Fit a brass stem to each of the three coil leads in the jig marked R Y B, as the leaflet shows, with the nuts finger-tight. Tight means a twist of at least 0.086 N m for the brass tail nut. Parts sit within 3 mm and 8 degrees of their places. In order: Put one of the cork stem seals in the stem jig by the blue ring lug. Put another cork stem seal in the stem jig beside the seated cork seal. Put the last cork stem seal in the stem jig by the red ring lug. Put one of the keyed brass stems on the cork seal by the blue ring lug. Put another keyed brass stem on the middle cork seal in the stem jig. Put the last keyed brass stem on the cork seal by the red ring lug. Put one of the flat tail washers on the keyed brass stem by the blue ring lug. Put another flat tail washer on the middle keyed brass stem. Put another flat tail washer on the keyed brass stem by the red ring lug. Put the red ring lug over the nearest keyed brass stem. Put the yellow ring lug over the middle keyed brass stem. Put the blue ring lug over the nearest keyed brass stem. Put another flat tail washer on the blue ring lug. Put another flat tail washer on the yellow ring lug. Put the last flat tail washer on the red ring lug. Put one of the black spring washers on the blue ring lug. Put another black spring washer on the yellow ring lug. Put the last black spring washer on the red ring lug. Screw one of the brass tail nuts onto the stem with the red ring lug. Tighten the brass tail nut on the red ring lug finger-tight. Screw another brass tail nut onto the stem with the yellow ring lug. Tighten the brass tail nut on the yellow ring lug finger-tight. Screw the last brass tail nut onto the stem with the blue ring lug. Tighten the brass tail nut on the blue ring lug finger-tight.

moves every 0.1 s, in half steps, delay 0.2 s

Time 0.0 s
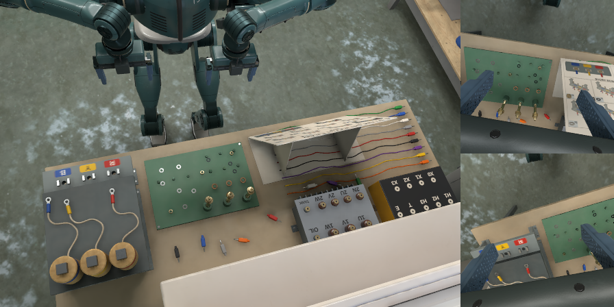C566 R450714388500600499598500519110e383672419 L521718397500600500598500520110e577675445

hold
R500494500 L500494500
R500480500e500482500 L500480500e500482500
R500464500e500464500 L500464500e500464500
R500454500e500454500 L500454500e500454500
R500456500e500456500 L500456500e500456500
R500464500e500460500 L500464500e502460500
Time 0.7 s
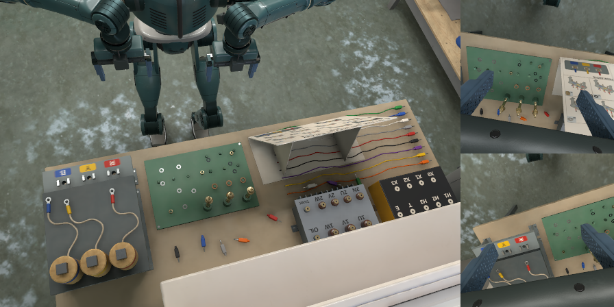C566 R450708388500600499598500519110e384668420 L521713397500600500598500520110e577671445

R500480500e498474500 L500480500e502474500
hold
hold
hold
hold
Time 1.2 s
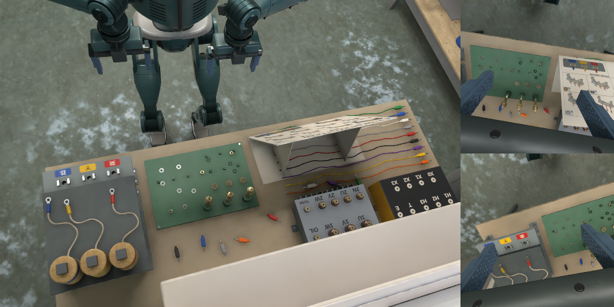C566 R450702388500600499598500519110e383660419 L521707397500600500598500520110e577663445

hold
B505500501
B516499503
B531498507
B545497510
B555497511
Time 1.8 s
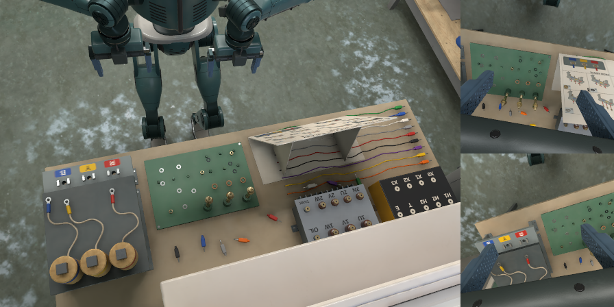C566 R451702385500600499598500520110e384660417 L522706394500600499598500520110e577663443

B560497512
B560497513
B556497512
B549498510
B538498508
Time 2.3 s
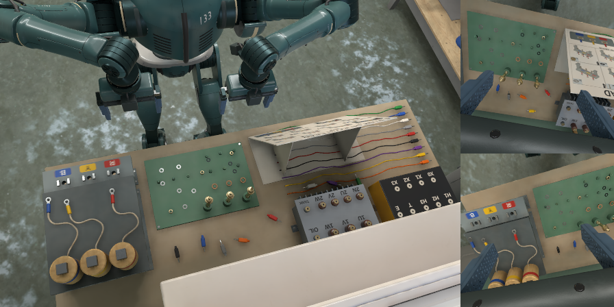C566 R461702353500600500597500524110e391660385 L531707366500600500597500525110e583663419

B524499506
B510499503
hold
R500498504
hold
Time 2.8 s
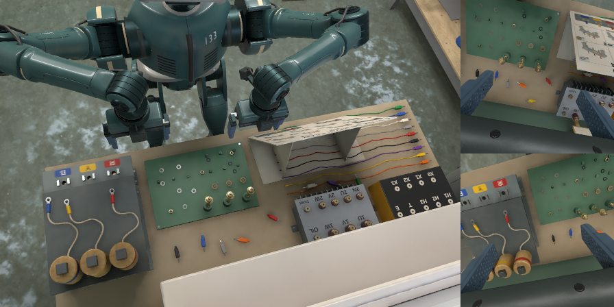C566 R466702338500600500596500526110e397660365 L536707352500600500596500527110e588663405

hold
hold
hold
E498501
E485507
E464515
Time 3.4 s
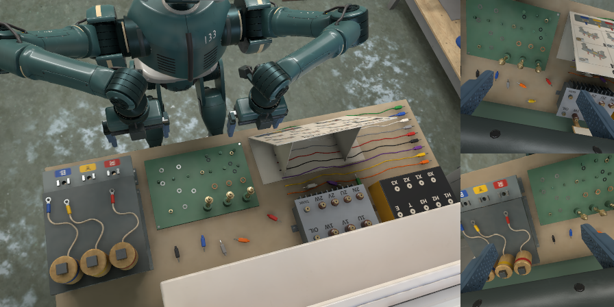C566 R466702339500600499596500526110e397660366 L535707353500600500596500527110e588663405

E450521
E456518
hold
hold
hold
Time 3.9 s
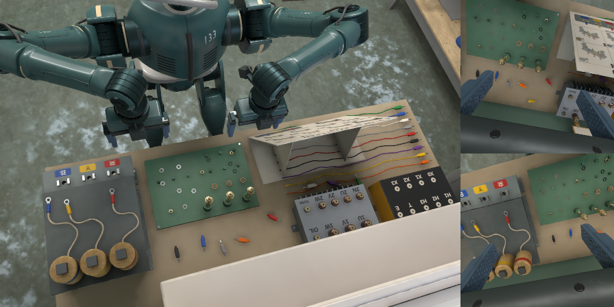C566 R466702339500600499596500526110e397660366 L535707353500600500596500527110e588663405

hold
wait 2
R502500500500500500460 L502500502
R512500501500500500460 L515500509
R526504501500500500460 L530500517
R543524504500500500460 L547500529
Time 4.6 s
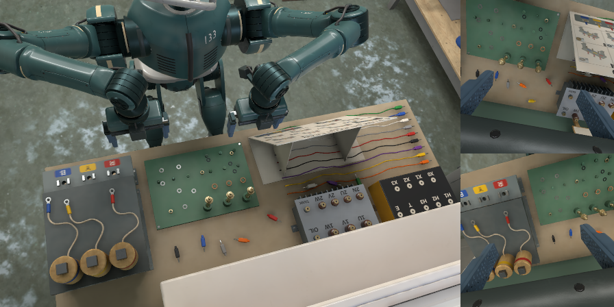C566 R466702339500600499596500526099e398660365 L536707353500600500596500527110e589664406

R555550504500500500460 L558500536
R561568504500500500460e546502475 L564500540e546516552
R565578503500500500463e551504473 L564500540e542518554
R565582503e555510470 L564498540e540522552
R563584504e557516468 L567500541e538526552
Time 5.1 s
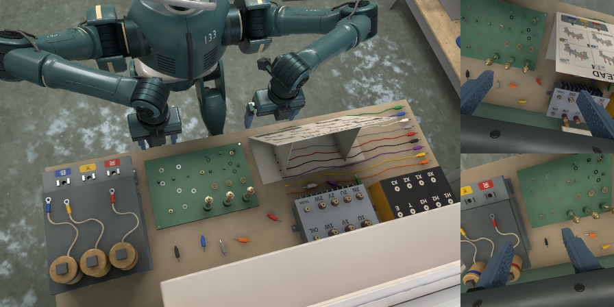C566 R477711340500600500596500526059e406660361 L548707361500600499596500527110e598667415

R561586504e559520470 L567500541
R559586506e561524472 L564500540
R559588504e563528471 L564500540
R557588502e566532473 L565500542
R555590504e566534477 L567500541
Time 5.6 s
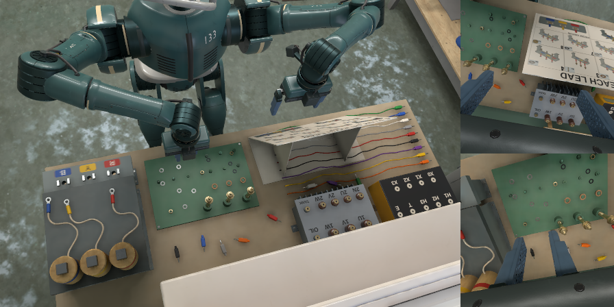C566 R496736341500600499596500526031e425666352 L567707373500600499596501527110e609676432

R553590505e566540479 L564500540
R553590503502500500500e566546481 L560498536
R548592501e565550483 L554500533
R545592503500500498500e559552488 L541500526e507516531
R538590502e553552490 L526500517e501504526
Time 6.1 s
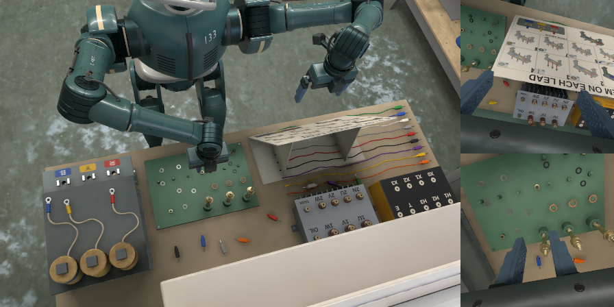C566 R509758342499600500596500526031e440674347 L582707382500600499596501527110e614684442

R528580501
R518568500 L502500502
R510548501
R504530502
R502516500 L500500500
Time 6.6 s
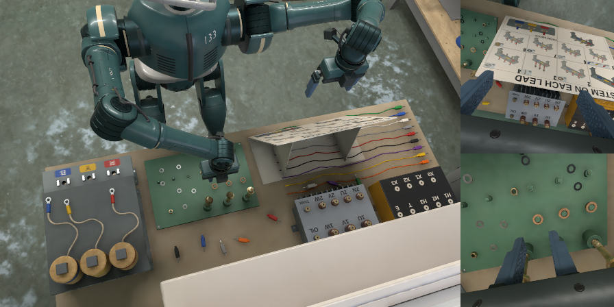C566 R518780342500600500596500526031e453688345 L588707386500600500596500527110e614686448

hold
hold
hold
R498510500
R498522498
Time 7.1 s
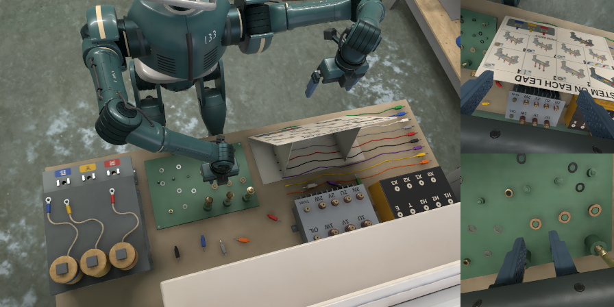C566 R518785342500600500596500526031e455691344 L588707386500600500596500527110e614686448

R498540498
R498550498
R498556500
R500550498
R500536500
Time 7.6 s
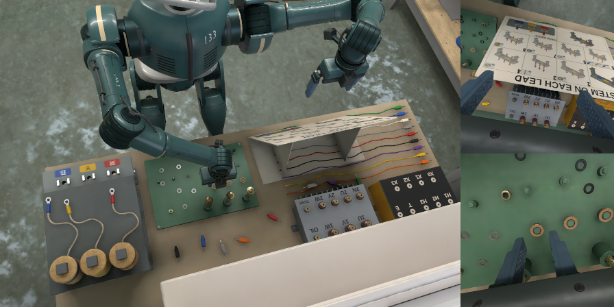C566 R518794342500600500596500526031e456695344 L588707386500600500596500527110e614686448

R500522500
R500512500
R500506500e504500502
R500502500e504498502
Re502494502
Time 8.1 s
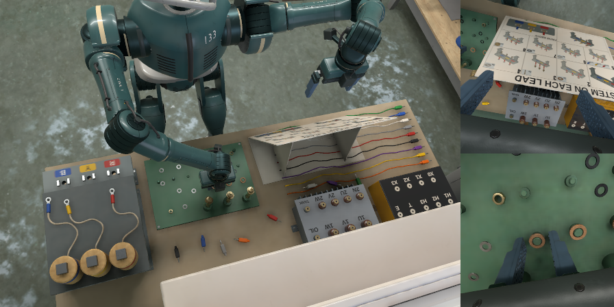C566 R518801342500600500596500527031e458701343 L588707386500600500596500527110e614686448

hold
R500500500500500500485
hold
hold
hold
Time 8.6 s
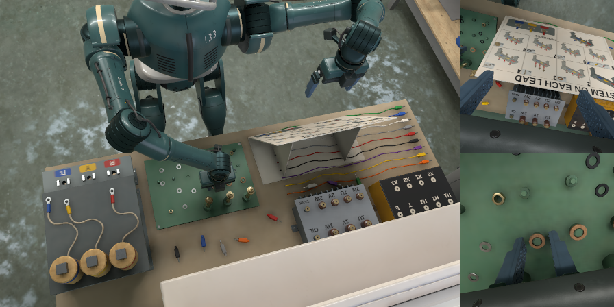C566 R518801342500600500596500526027e458701344 L588707386500600500596500527110e614686448

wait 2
R498490500500500500494
R496474498
R479456496500508500500
R457442494500516500500
R435438495500524500500
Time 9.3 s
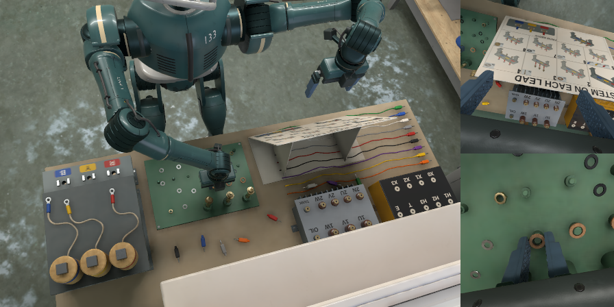C566 R517799342500600500596500526020e458699344 L588707386500600500596500527110e614686448

R417442494502532502500e417448494
R407450494502536502500e401464494
R403458492500536502500e391480497
R400462490500538502500e388486504
R403466492500538502500e386494510
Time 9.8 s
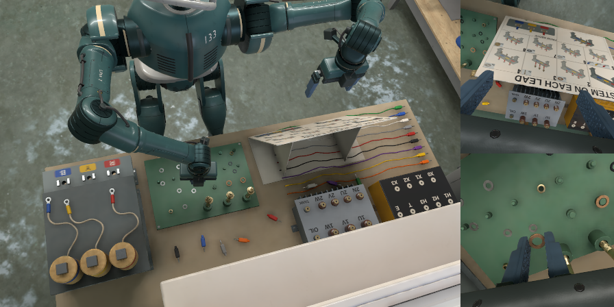C566 R500784340501600500600499503020e438686342 L588707386500600500596500527110e615686448

R403468492500536502500e385506516
R402472490500536500500e382518524
R402474490500538500500e385518534
R401478492500538502500e390524542
R403478492500536502500e400524548
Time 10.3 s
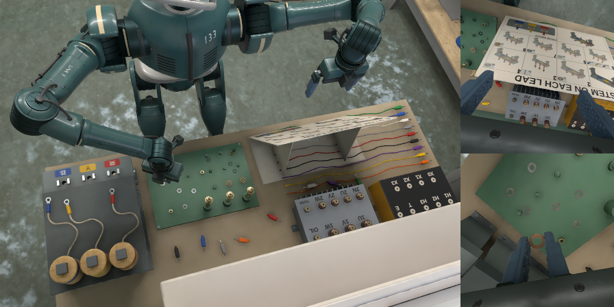C566 R474775338501600500595499469020e407686345 L588707386500600500596500527110e615686448

R402480490500538502500e401530556
R402482490500538502500e410534562
R403484492502536502500
R403486492500536500500
R402488490500538500500e433546573
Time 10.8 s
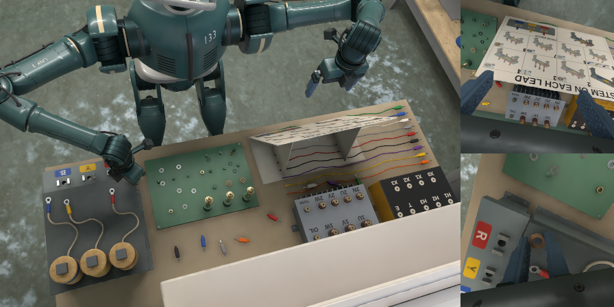C566 R447769336500600500579500438020e379693359 L588707386500600500596500527110e614686448

R402490490500538502500e443542572
R400494490500538502500
R402496490500536502500
R404502490500536502500
R413510491500534502500
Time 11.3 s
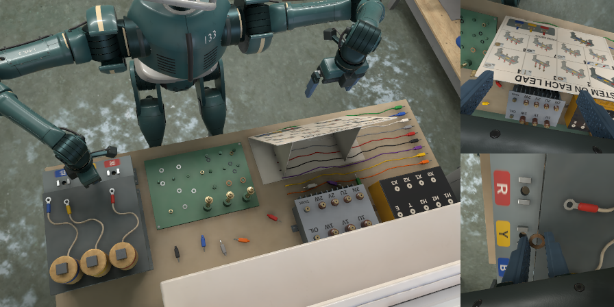C566 R421766334501600500553500415020e362704379 L588707386500600500596500527110e614686448

R427518493500528500500
R449524495500518500500
R474526497500510502500
R492520499
R500510500
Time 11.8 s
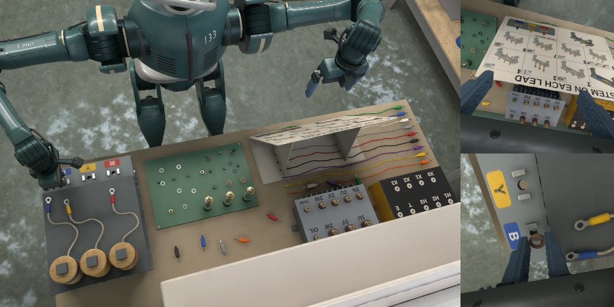C566 R400769332501600500528500404020e356711392 L588707386500600500596500527110e614686448

hold
hold
R499512506
R497522510
R497524508
